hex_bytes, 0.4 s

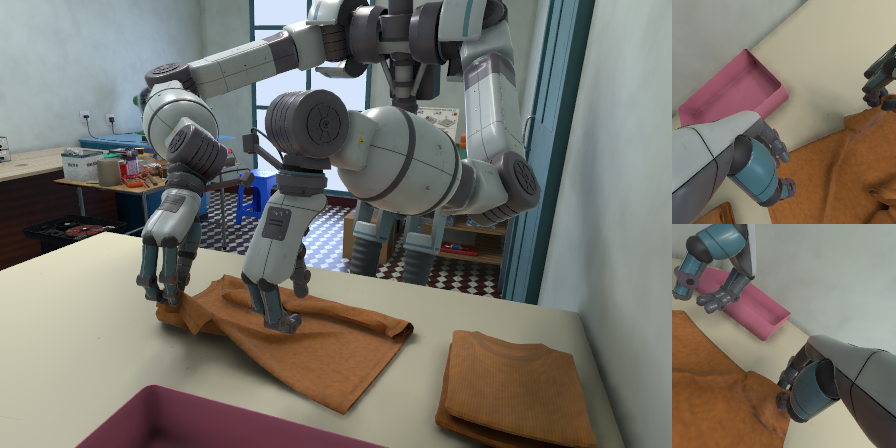R -256 340 661, -3 99 -13, -19 -13 -97, 0, tips 23 50 151, 30 70 153, 6 70 153. L -54 303 572, 21 89 41, 39 -46 79, 27, tips 22 -34 153, 30 -82 155, 6 -82 154. Base. Camera 1245, 1 31 95, 100 -3 0

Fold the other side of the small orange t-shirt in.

84272573F7437D6911FFF800800800800800800800800800800800800800800800C3C800800800800800800800800800800800800
